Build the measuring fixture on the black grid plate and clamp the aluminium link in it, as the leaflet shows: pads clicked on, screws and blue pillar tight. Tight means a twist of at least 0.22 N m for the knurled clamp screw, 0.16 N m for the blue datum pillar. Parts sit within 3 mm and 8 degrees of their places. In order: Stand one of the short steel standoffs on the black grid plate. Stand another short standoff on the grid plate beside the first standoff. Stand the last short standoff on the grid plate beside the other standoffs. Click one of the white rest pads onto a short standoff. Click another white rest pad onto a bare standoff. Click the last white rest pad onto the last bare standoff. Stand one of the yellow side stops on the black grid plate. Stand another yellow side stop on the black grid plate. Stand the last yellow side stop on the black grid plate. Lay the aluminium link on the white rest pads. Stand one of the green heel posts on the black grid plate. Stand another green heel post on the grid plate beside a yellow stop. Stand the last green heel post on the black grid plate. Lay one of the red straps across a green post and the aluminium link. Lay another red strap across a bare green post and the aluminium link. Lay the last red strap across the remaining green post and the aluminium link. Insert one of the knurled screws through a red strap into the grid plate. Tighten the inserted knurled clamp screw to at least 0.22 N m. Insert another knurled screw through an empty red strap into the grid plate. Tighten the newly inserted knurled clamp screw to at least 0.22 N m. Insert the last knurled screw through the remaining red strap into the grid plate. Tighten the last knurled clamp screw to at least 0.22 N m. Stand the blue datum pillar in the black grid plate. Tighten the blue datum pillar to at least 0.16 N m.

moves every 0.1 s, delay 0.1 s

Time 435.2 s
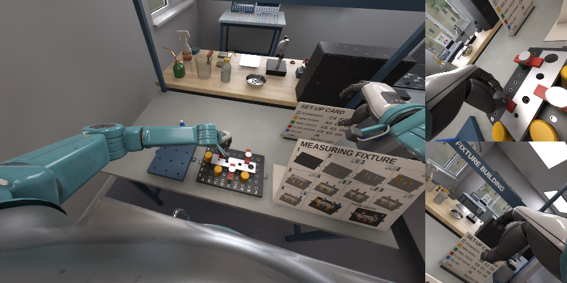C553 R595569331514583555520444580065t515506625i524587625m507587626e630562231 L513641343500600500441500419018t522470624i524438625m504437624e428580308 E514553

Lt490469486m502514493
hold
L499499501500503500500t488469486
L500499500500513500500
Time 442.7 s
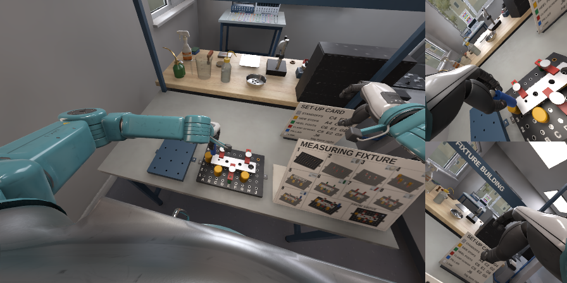C553 R595569331514583554520444580065t515506625i524587625m507587626e630562231 L502618334500600500476500403019t515472624i523438625m506438626e421570312 E514553

hold
hold
hold
B501499499
B505494489
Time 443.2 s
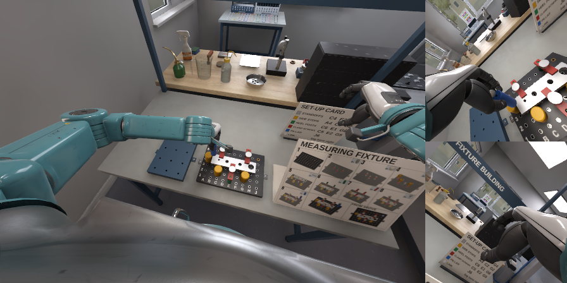C553 R595569331514583554520444580065t515506625i524587625m507587626e630562231 L502618334500600500476500403019t515472624i523438625m506438626e422570312 E514553

B513484473
B522473456
L505500501500500501500 B528466445
B529463440
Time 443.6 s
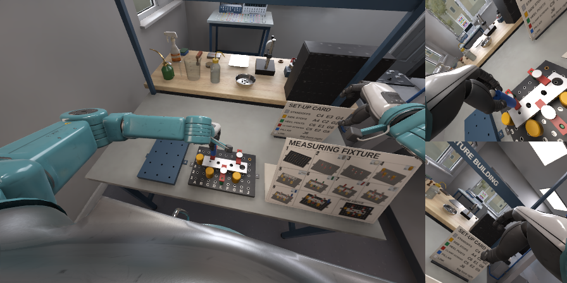C553 R595568331514583555520444580065t515506625i524587625m507587626e632562231 L502618334501600500476500403019t515472624i523438625m506438626e423570312 E514553

B527465443
B523471453
Lt499492498m500506497 B515481468
hold
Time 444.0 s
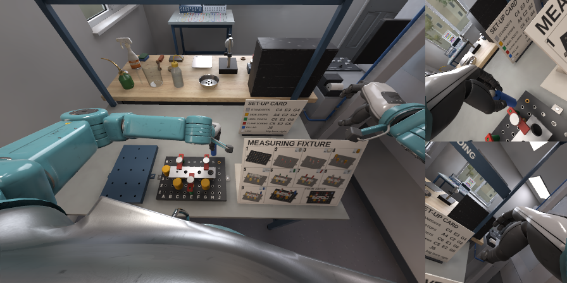C553 R595569331513583555520444580065t515506625i524587625m507587626e630562230 L501618334500600500476500403019t515472624i523438625m506438626e423570313 E514553

hold
hold
hold
hold
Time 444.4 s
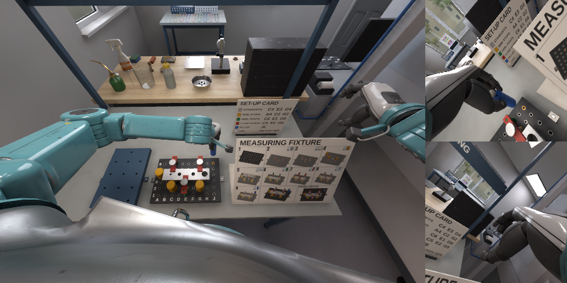C553 R595568331514583555520444580065t515506625i524587625m507587626e631562231 L502618334500600500476500403019t515472624i523438625m506438625e423570312 E514553

L502500501
hold
hold
hold
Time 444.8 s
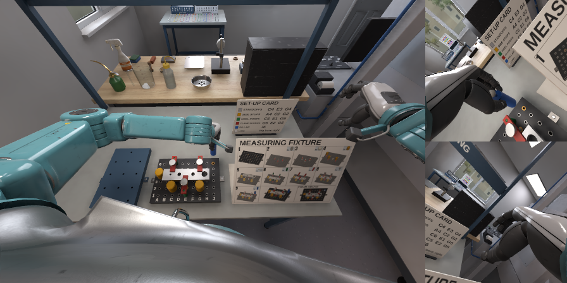C553 R595569331514583555520444580065t515506625i524587625m507587626e631562231 L502618334500600500476500403019t515472624i523438625m506438625e422570312 E514553

hold
L500516500
L499532500
L499541500500499500500
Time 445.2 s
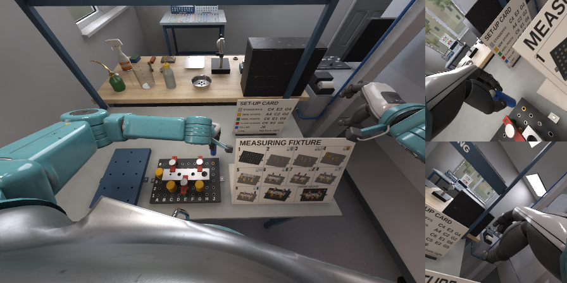C553 R595569331514583554520444580065t515506625i524587625m507587626e630562231 L502621334500600500476500403019t515472624i523438625m506438625e422571311 E514553

L500538501
L500531500e502510494
L500521500
L499511500
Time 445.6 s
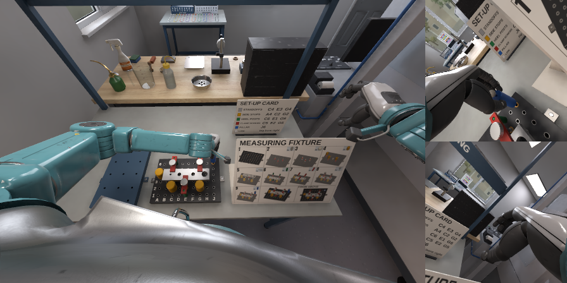C553 R595569331514583554520444580065t515506625i524587625m507587626e630562231 L501638334500600500477500403019t515472624i523438625m506438625e423578307 E514553

L500504500
hold
L500500500
hold
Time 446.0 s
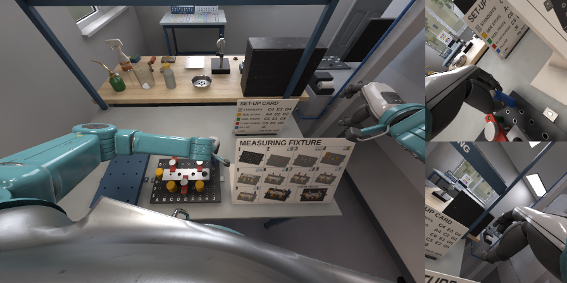C553 R595569331514583554520444580065t515506625i524587625m507587626e630562231 L502640334500600500477500403019t515472624i523438625m506438625e423579307 E514553

hold
Lt498492498i500502500
hold
L499499500
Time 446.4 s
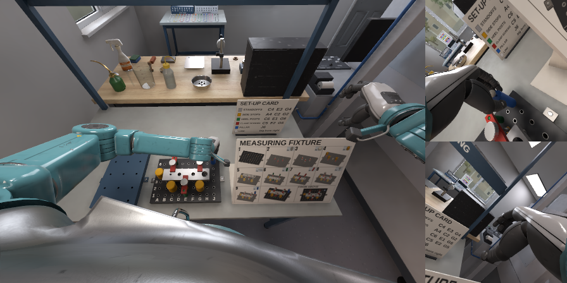C553 R595569331514583554520444580065t515506625i524587625m507587626e630562231 L501640334500600500477500403019t515472624i523438625m506438625e423579307 E514553

hold
hold
hold
L501501500500500499500
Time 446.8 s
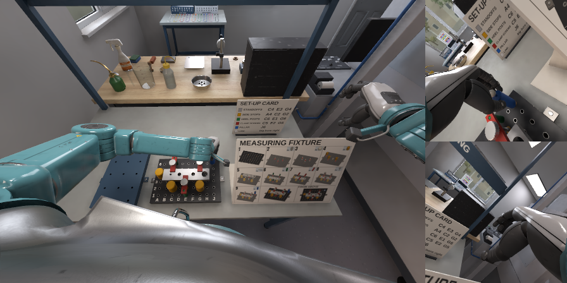C553 R595569331514583554520444580065t515506625i524587625m507587626e630562231 L501639334500600500477500403019t514472624i524438625m506438625e423579307 E514553

L501502500500500498500
L501503500500500498500
L501503500
L500503500t501492498
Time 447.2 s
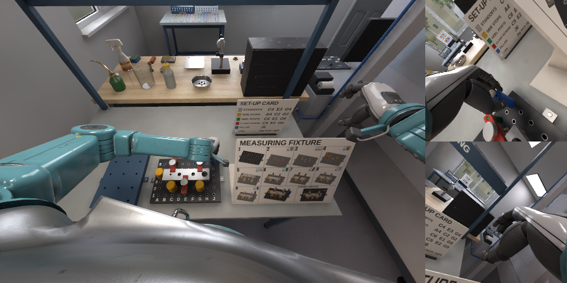C553 R595569331514583554520444580065t515506625i524587625m507587626e630562231 L502641335502600500477500403019t514472624i524438625m506438625e422579306 E514553

L500503499
hold
hold
Le500504498
Le499511491
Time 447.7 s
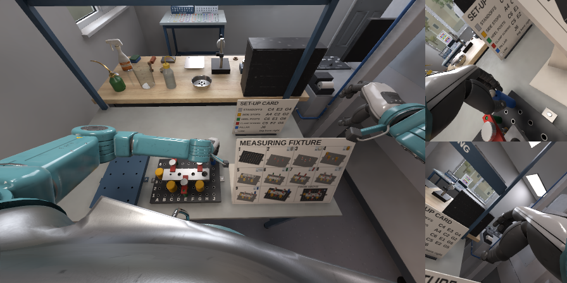C553 R595569331514583554520444580065t515506625i524587625m507587626e630562231 L502641334502600500477501403019t514472624i524438625m506438625e422580306 E514553

Le499517486
Le499519483
Le500517485
hold
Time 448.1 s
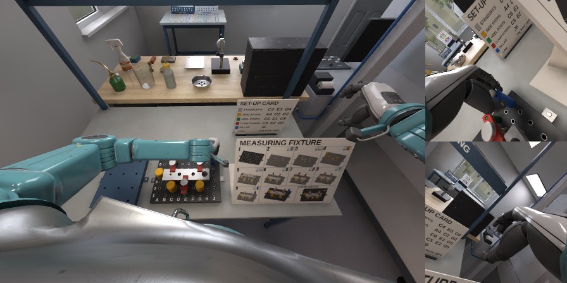C553 R595569331514583554520444580065t515506625i524587625m507587626e630562231 L502641334502600500477500403019t514472624i524438625m506438625e422585301 E514553

hold
hold
L500500500500502501500t502488497i500504499m500508497
L501500500500506502500t502484496i499505498m500510496
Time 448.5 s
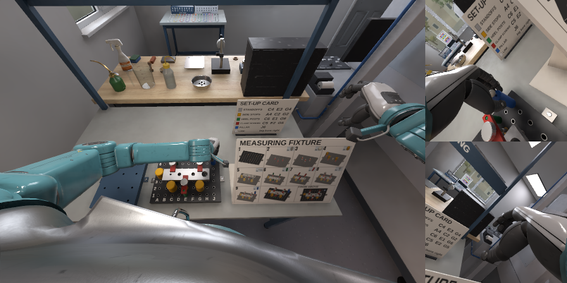C553 R595569331514583554520444580065t515506625i524587625m507587626e630562231 L502641334502600500477500403019t514472624i524438625m506438625e422588299 E514553

L501501500500523502500
L501500500500541501500t501484496i499506499m500510496
L500500500500550500500i499505499
L500500499499551500500
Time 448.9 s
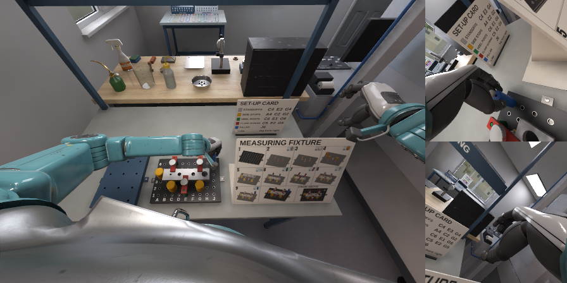C553 R595569331514583555520444580065t515506625i524587625m507587626e631562231 L502641334499600500432499427018t515472624i524439625m507438625e415580303 E514553

L500500499499545500500e494465520
L500500500499539499500e503464522
L499500500500536499500
L499500501500534500500
